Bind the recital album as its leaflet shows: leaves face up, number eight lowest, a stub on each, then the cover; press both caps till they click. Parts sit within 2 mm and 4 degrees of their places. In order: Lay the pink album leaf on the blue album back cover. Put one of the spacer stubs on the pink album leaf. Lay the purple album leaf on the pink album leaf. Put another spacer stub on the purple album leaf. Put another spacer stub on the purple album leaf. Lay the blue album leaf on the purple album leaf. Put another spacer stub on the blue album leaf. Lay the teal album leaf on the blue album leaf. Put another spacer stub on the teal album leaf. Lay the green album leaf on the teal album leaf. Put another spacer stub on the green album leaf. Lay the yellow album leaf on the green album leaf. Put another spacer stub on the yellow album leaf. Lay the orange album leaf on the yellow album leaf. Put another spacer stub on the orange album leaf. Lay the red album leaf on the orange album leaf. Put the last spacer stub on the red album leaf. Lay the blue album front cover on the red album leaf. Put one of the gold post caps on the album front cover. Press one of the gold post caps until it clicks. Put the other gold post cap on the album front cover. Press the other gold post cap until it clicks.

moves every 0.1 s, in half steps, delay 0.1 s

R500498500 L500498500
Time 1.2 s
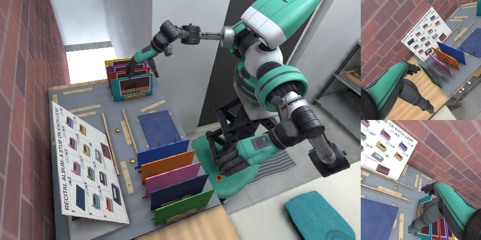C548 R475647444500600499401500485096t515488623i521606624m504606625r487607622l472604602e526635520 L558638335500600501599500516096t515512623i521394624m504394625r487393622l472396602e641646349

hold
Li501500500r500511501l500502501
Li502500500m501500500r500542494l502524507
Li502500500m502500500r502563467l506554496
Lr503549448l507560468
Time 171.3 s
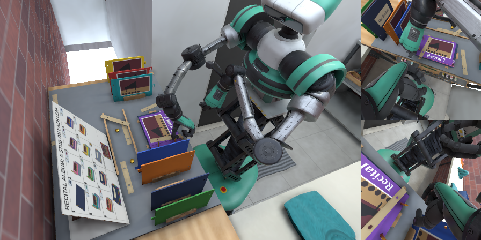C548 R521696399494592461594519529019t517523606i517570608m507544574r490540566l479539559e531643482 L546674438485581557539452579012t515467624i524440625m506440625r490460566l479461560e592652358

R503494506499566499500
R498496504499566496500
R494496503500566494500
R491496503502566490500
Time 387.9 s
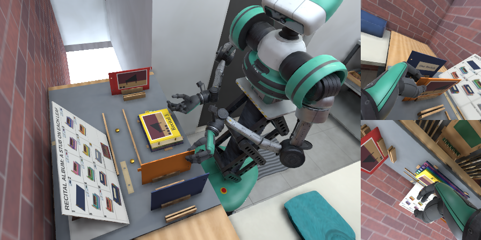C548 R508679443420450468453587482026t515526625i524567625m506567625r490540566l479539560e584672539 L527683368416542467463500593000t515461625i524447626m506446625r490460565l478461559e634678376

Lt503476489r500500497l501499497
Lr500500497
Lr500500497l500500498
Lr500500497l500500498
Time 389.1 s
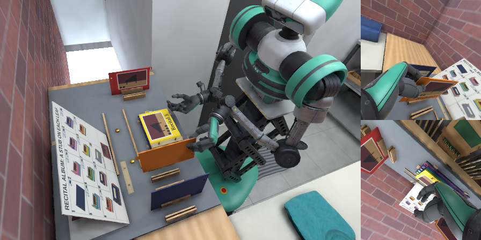C548 R508679443420450468453587482026t515526625i524567625m506567625r490540566l479539560e584671539 L524662370414544476471495595000t514460624i522446625m506446624r490459557l478459551e627677375

L438492531535556499500e493494481
L438500534535556497500e489490480
L440504535537556495500e481488480
L441506540538556491500e472486480
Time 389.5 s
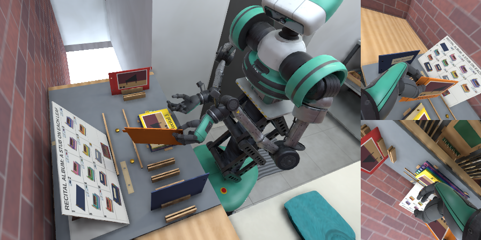C548 R508679443420450468453587482026t515526625i524567625m506567625r490540566l479539560e584672539 L511659378414546522509471595000t514460624i522446625m506446624r490458556l478458551e623676372

L443506541538556488500e459482481
L443504541539556485500
L447504540539554482500
L452498540537554478500
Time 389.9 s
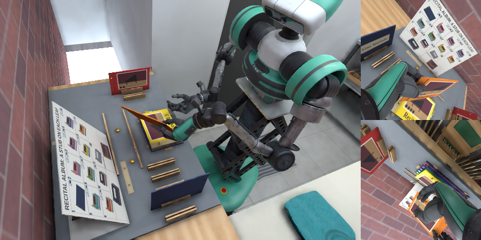C548 R508679443420450468453587482026t515526625i524567625m506567625r490540566l479539560e584672539 L499661389437539567541444572000t514460624i522446625m506446624r490458556l478458551e612671368

L458492537534554475500
L464488535533552474500
L474486531529544475500
L484486524520532481500e445450495
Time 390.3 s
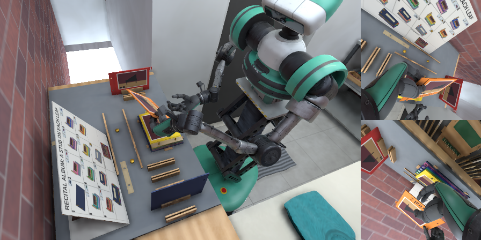C548 R508679443420450468454587482026t515526625i524567625m506567625r490540566l479539560e584672539 L491659398475525593551421535000t514460624i522447625m506446624r490458556l478458551e594662367

L491490514510520487500e469462488
Le487484493
hold
hold
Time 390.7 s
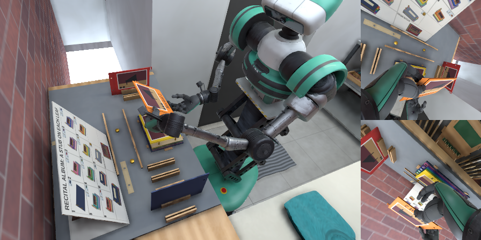C548 R508679443420450468454587482026t515526625i524567625m506567625r490540566l479539560e584672538 L489657402493517598547414518000t514460624i522447625m506446624r490458556l478458551e585654366

hold
L500498500501500499500
L500498500
hold
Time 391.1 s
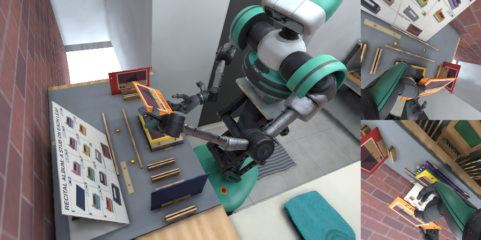C548 R508679443420450468453587482026t515526625i524567625m506567625r490540566l479539560e584672539 L489657402493517598547413519000t514460624i522447625m506446624r490458556l478458551e585654366

hold
R486496494490498507500
R469492488483494514500
R459482484483494514500
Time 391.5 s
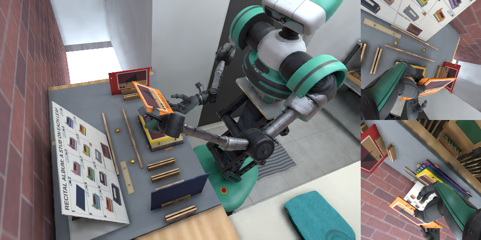C548 R506679442422446470451584477026t515526625i524567625m506567625r490540566l479539560e583672538 L489657402493517598546413518000t514460624i522447625m506446624r490458556l478458551e585654366

R455474482487496510500
R461470485494498506500
R469472491
R483482494
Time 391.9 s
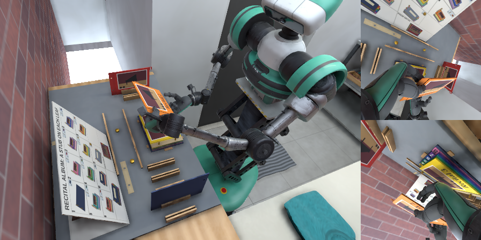C548 R497673439426438472446578469026t515526625i524567625m506567625r490540566l479539560e578673534 L489657402493517598546413518000t514460624i522447625m506446624r490458556l478458551e585654366

hold
Lt502476489r500499499
hold
hold
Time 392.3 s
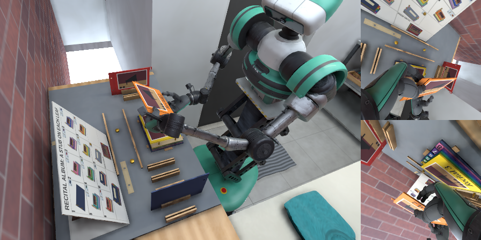C548 R496672438426439472446579469026t515526625i524567625m506567625r490540566l479539560e577673533 L489657402493517598546413518000t514460624i522447625m506446624r490457556l478458551e585654366

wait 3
R501496501
hold
hold
R500498500
Rt500507500i500495500m500495500
hold
Rt500507500i500495500m500495500
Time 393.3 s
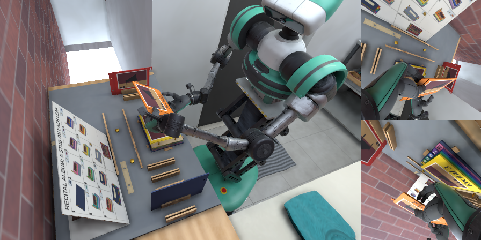C548 R496672438426439472446579469020t515529625i524565625m506565625r490540566l479539560e577673533 L489657402493517598546413518000t514460624i522447625m506446624r490457556l478458551e585654366

Rt500506499i500495500m500495500
Rt500506500i500495500m500495500
Rt500505500i500495500m500495500
Rt500504500i500494500m500495500
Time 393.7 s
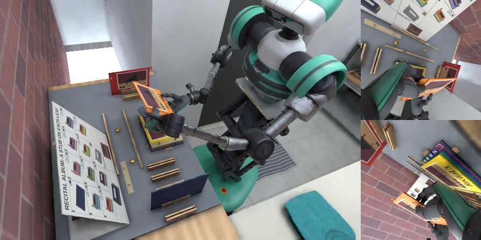C548 R496672438426439472446579469006t515537625i524558626m506558625r490540566l479539560e577673533 L489657402493517598546413518000t514460624i522447625m506446624r490457556l478458551e585654366

Rt500505500i500494500m500495500
Rt500501500i500494500m500497500
Rt501511496i499496498m500497498r500500499l500500499 Li499512495
Rt502521491i497492496m499493495r500500497l500500497
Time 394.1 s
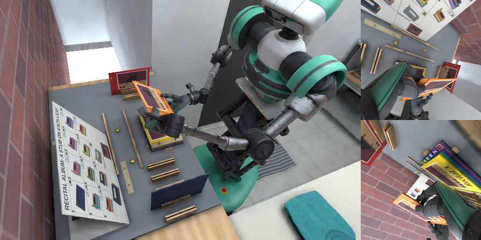C548 R496672439426439472446579469001t515538625i525554627m506555626r490540566l479539560e577673533 L489657402493517598546413518000t514460624i523447625m506446624r490457556l478458551e585654366

Rt503528487i497490494m499490494l501500497
Rt503525488i497488494m499489494r500500497 Li497510496
Ri497487494m500488494r500500497l501501498
Rt503524489l500500498
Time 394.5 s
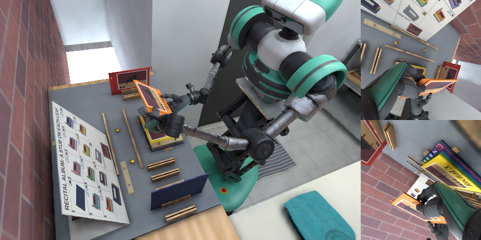C548 R496672438426439472446579469000t515541624i524555625m506555625r490540563l479539556e577673533 L489657402493517598546413518000t514460624i525447625m506446624r490457556l478458551e585654366

Rr500500497l500500498
Rm498488494l500500498
Rr500501497l500501498
hold
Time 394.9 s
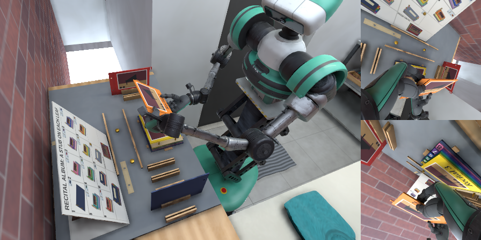C548 R496672438426439472446579469000t515541624i524554625m507555625r490540559l479540554e577673533 L489657402493517598546413518000t514460624i525447625m506446624r490457556l478458551e585654366

Rr500501498l500501498
Lt501488496i498505498m499505498
Lt501500500i500501500m500501500
Rt503524489r499501499l500501499 Lt500501500i500499500m500499500
Lt500501500i500498500m500498500
Lt500501500i500497500m500498500
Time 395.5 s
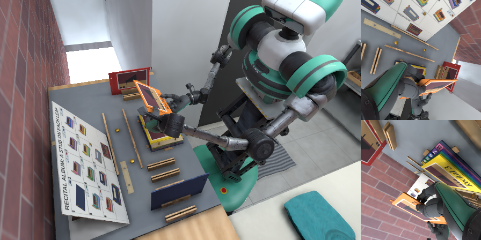C548 R496672438426439472446579469000t515541624i524554625m507555625r490542557l478541551e577673533 L489657402493517598546413518002t514463625i525446626m506445625r490457556l478458551e585654366

Lt500502500i500497500m500497500
Lt500507500i500492500m500493500r500501504l500501501
Lm500493500l501502505
Lt501504500r500502507l500501504
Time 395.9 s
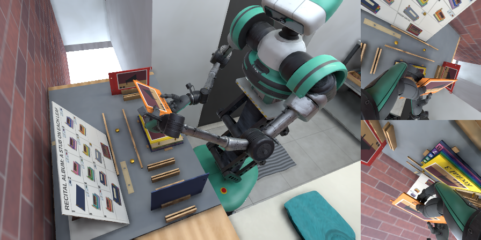C548 R496672438426439472446579469000t515541624i524554625m507555625r490542556l478542551e577673533 L489657402493517598546413518009t514465625i524441625m506441625r490458557l478459551e585654366

Lm500499501l500501503
Li499500500r500499503l500500502
Lr500500502
L502496487r500500502l501500502
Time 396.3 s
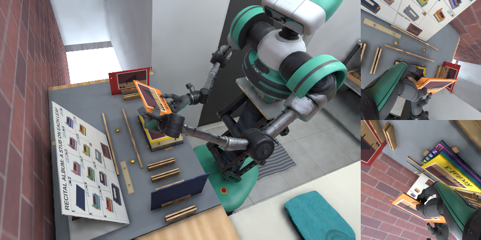C548 R496672438426439472446579470000t515541624i524554625m507555625r490542556l478542551e577673533 L489657402493517598546413518018t515469625i524437626m506437626r490459564l478460556e585654366

L504492460
L507484435r500501501l500500502
L512478417r500501501
L534472431493496493500
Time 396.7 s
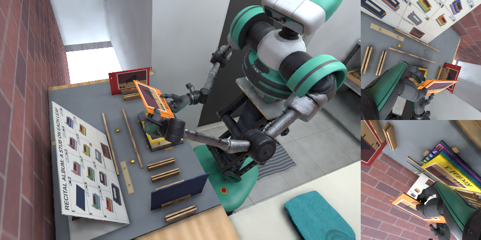C548 R496672439426439472446579469000t515541624i524554625m507555625r490542556l478542551e577673533 L490656394493517598546413518017t515469625i523437626m506437626r490459565l479461558e585652363

L571466470483490480500
R508504503504498496500 L591474520474484470500e552512459
R523514503513498488500 L591500563468482464500e548502457
R532524505523500478500 L577530587464484462500e531484460
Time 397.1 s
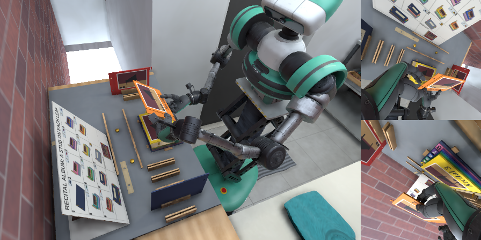C548 R496673438426440471447580470000t515541624i524554625m507555625r490542556l478542551e577673534 L502651387489529595533411531017t515469625i523437626m506437626r490460566l478460559e592651355

R538532508532504470500 L560554592460484464500e506472472
R537528504538506467500 L545570587457484467500e482462484
R530516494540508467500 L532580577455486471500e462460501
R521508488536506471500t504524489i497488495m498487493r500501499 L521576557459490478500e459470515
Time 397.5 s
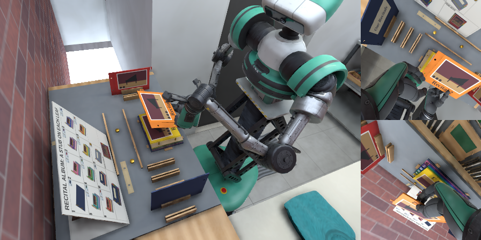C548 R504680439415464461465593491000t515541624i524554625m507555625r490542556l478542551e579672536 L516662405488558580504419559017t515469625i523437625m506437626r490460566l478460559e594645349

R513504488526504478500 L512560533471494487500e470490521
R509502492513502488500 L507538516483496491500
R504500496504502496500
L501500501
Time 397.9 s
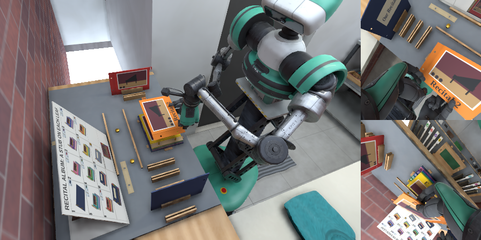C548 R507683437410487459481597511000t515541624i523555625m506555625r490543556l478542551e578675530 L519677413492576564491435576017t515469625i523437625m506437626r490460566l478460559e587642352

R500496500500500500500 L500498500
hold
hold
hold
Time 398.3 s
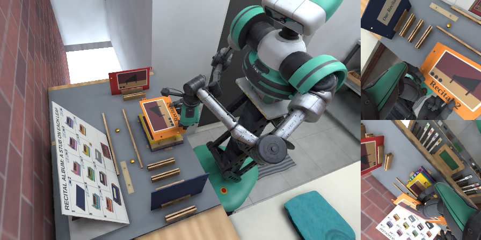C548 R507683437410488459481598512000t515541624i523555625m506555625r490543556l478542551e578675529 L519677413493576564491436576017t515469625i523437625m506437626r490460566l478460559e587642352

hold
R499508499503502500500 L500518500t500498500i500501500m500502500
R499518499507506499500 L497538500t501492498i500504499m500505498r500500499
R499520499509506497500 L499542499t500497500i500502500m500503500r500499500
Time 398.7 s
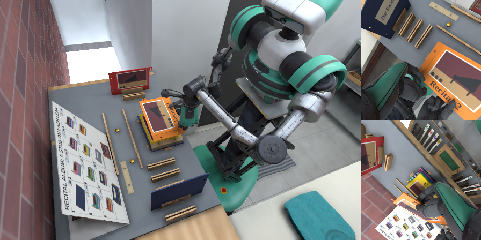C548 R507685437409488460482597514000t515541624i523555625m506555625r490543556l478542551e578675529 L519680413493576564491436576015t515468624i523438625m506438626r490460566l478460559e587642353

R499518501506504497500 L499536499t500495498i500503499m500503499
L499520499t501487496i499506498m500506498r500500498l501500498
R500500500501502499500 Lt500499500i500501500m500501500r500501500l501501500
Lt500496499i500502500m500503499r500500499l501500499
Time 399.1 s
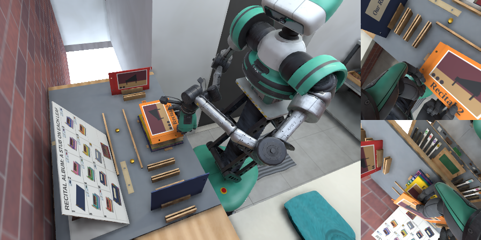C548 R507688437408491462483597518000t515541624i523555625m506555625r490543556l478542551e578676527 L519687413493576564491435576000t516457622i523443624m506444624r490460565l479460558e589645353

R500498500 Lt499508503i501497502m500497502r500500501l500500501
Lm500497501l500500501
hold
hold
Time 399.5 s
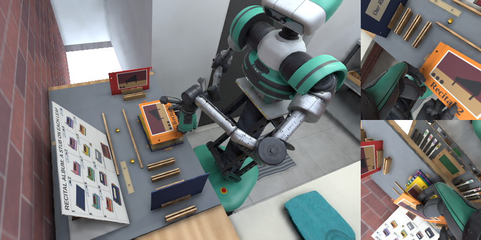C548 R507689437408492463484597518000t515541624i523555625m506555625r490543556l478542551e578677526 L519687413493576564491436576008t515464624i524441626m506441625r490460566l479461559e589645353

R500506500499500501500 L501514501t500501500
R501514499 L501528501i500500499
R503514500 L501532499
R500510500 L501528499499500501500
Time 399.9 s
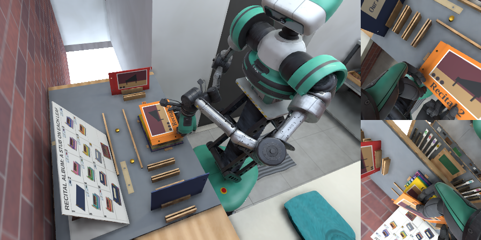C548 R507691437408491463483597518000t515541624i523555625m506555625r490543556l478542551e579677526 L519691413493576564491435576010t515465624i524441625m506441625r490460566l479461559e589646353

R500506500 L501518499
hold
hold
hold
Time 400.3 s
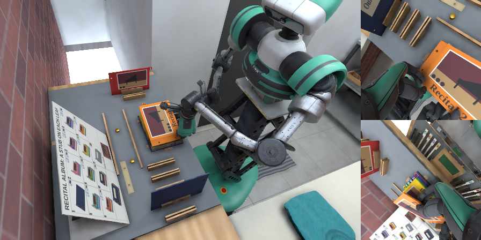C548 R507692437408491463483597518000t515541624i523555625m506555625r490543556l478542551e579677526 L519694413492577564491436576010t515465624i524440625m506441625r490460566l479461559e590648354

hold
Rt502512496i499494498m500494498 L499504501
Rt501500500i500499500m500499500 L499510501
R500498503499502487500t500499500i500501500m500501500 L501510501
R500500508498502472500t500499500i500502500m500501500 L501508501i500500501
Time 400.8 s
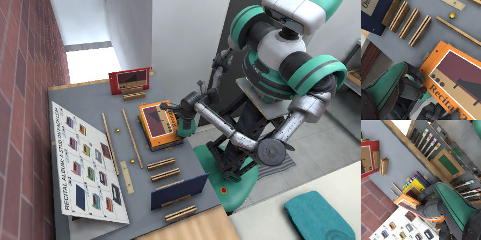C548 R507692437408491463484597518000t515540624i523555626m506555625r490543556l478542551e579677526 L519695413492577564491436576009t515465624i524441625m506441625r490460566l479461559e590648354

R500502511497502456500t500499499i500502499m500502499 L500508500i500499501
R498504513497502445500t500498499i500503499m500502499 L499504501
R498506521503502445500t500497500i500504500m500503499
R499510531508500451500i500502500e486502486
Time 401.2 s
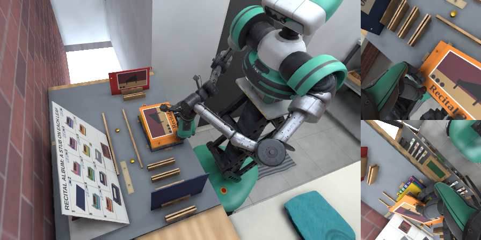C548 R507694439408519464514598516005t515538624i523557625m506559625r490543556l478542551e577677524 L519697413492577564491436576009t515465624i524441625m506441625r490460566l479461559e591649354

R502512542509500466500 L500494500
R505514551508500479500 L501486499
R513512560506500489500 L500462497e496486493
R521500563503502494500t500499500m500498500r500499501l500499501 L496438493e489476491
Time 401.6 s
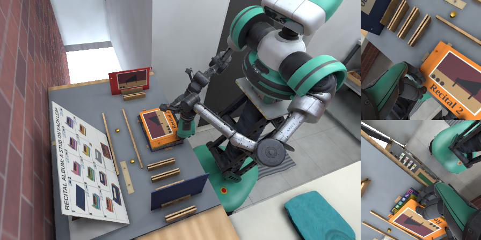C548 R507698448417544466539589522010t515536624i523560625m506561625r490543556l478542551e575676526 L519696413492577564491436576010t515465624i524441626m506441625r490460566l479461559e591649354

R527468554t500498500m500499500r500499502 L485420478e486470491
R529438542i500501500r500498506l501498505 L478416468e483468491
R523436530500500500500r500499504l501499504 L479430470
R514450520l501499506 L485454478501500499500
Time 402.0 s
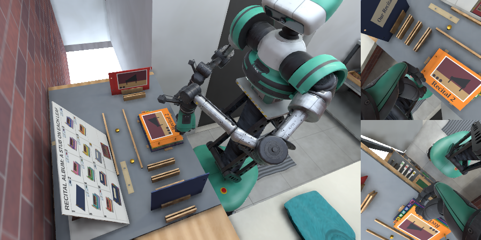C548 R513693460418547467541588522011t515534624i523560625m506560625r490541559l478540553e579672536 L516681408492577563491436576010t515465624i524441626m506441625r490460566l479461559e588642352

R507470510r500500502 L492476489
R501488504l501499503
Rr500500502l500500502
Rr500500502l500500501 L500498500
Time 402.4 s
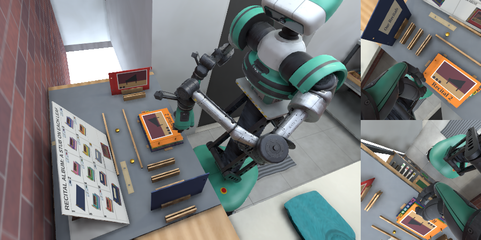C548 R515686463418547467541588522011t515534624i523561625m506560625r490541563l479539559e579671538 L514675405492577564491436576010t515465624i524441626m506441625r490460566l479461559e586639351

Rr500500502
Rr500500502
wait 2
Lt504499500i501495501m500499500
Lt527489497i503476502m500485504r500501505l500500501
Lt545471484i504443492m500452504r498491535l500501513
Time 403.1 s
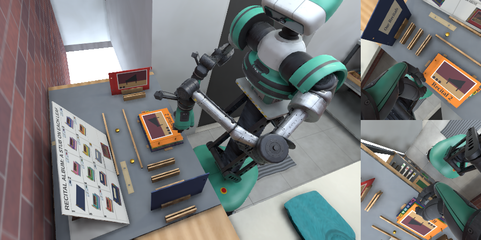C548 R515686463418547467541588522011t515534624i523561625m506560625r490541565l478539559e578671538 L514675405492577564491436576010t516465625i524439626m506440625r490460566l479461559e586639351

Lt543455469i503435480m499426489r493449553l492479540
Lt519449459i500448473m498434479r493405529l482436537
Lt495459465i499472479m498456473r495414498l478420508
Lt492478480r499453482l487444486
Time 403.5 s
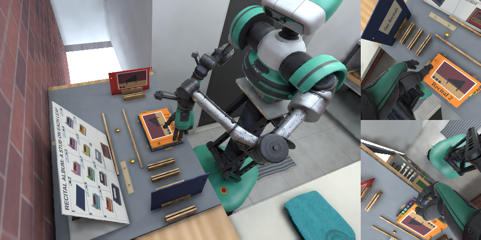C548 R515686463418547467541588522011t515534624i523561625m506560625r490541565l478539559e578671538 L514675405492577564491436576038t569420594i528369609m506366619r484408621l471437602e586639351

Lt495494495i500498498m499494494r500487491l497480487
Lt499505506i500508507m500519513r501507505l500498498
Lt492512514i502513512m500576521r503554517l503519512
Lt483516516i502525518m501605483r506594490l513563509
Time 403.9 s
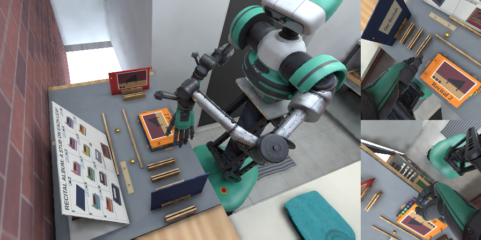C548 R515686463418547467541588522011t515534624i523561625m506560625r490541565l478539559e578671538 L514675405492577564491436576029t560401578i527361602m504353608r483364606l458382589e586639351

Lt474517511i502520513m501581447r506583449l519577474
Lt481508504i501512507m501533448r503540440l514553452
Lt491505501i500508503l508515463
Lt499503501m500500493l502500485
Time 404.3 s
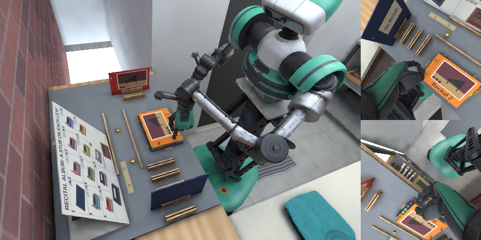C548 R515686463418547467541588522011t515534624i523561625m506560625r490541565l478539559e578671538 L514675405492577564491436576000t534419594i530385619m505460574r490464569l476463571e586639351

Lt500503501m500499494l501499495
L500500486498506504500t500502500l500499498
L498504460497518511500l500499499
L492512433494534520500l500500499
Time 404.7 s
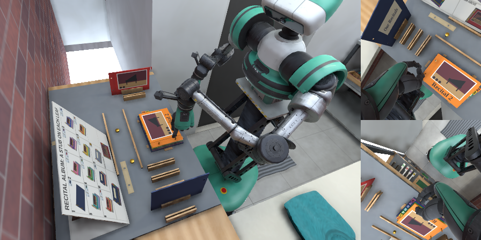C548 R515686463418547467541588522011t515534624i523561625m506560625r490541565l478539559e578671538 L514675404493577564493436576000t533422595i529390621m505460564r490463559l478463555e587639351

L481518408491546525500
L465526400484552527500
L444534407477554525500
L425538422468554522500e483488505
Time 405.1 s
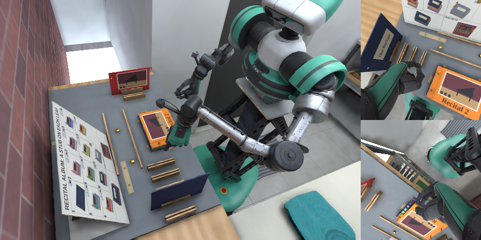C548 R515686463418547467541588522011t515534624i523561625m506560625r490541565l478539559e579671538 L510680386499580559528443577000t533422594i529390621m505460564r490463559l478463554e595638343

L412540437459550517500e460486525
L408542453452544513500e441490543
L407544467447538509500e434494558
L424544479453528506500e441500560
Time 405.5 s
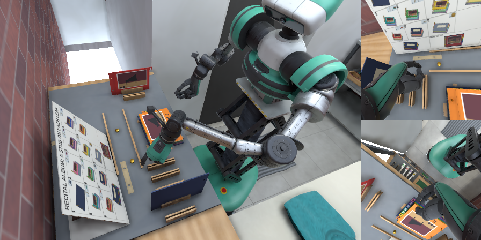C548 R515686463418547467541588522011t515534624i523561625m506560625r490541565l478539559e579671538 L492690371507594533563470572000t533422594i529390621m505460564r490463559l478463554e587634348

L448538489467518504500
L473528495482508504500
L492512500
L499502501497500503500
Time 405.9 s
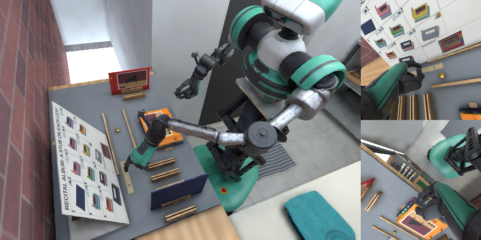C548 R515686463418547467542588522011t515534624i523561625m506560625r490541565l478539559e578671538 L480698366509599508574488566000t533422594i529390621m505460564r490463559l478463554e578634358

hold
hold
hold
hold
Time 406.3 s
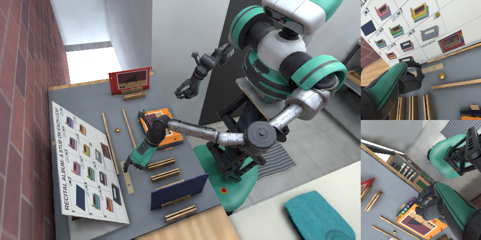C548 R515686463418547467541588522011t515534624i523561625m506560625r490541565l478539559e578671538 L480699366508599507574490566000t533422594i529390621m505460564r490463559l478463554e578635358

L503522500
L503546500
L501546501
L501532501
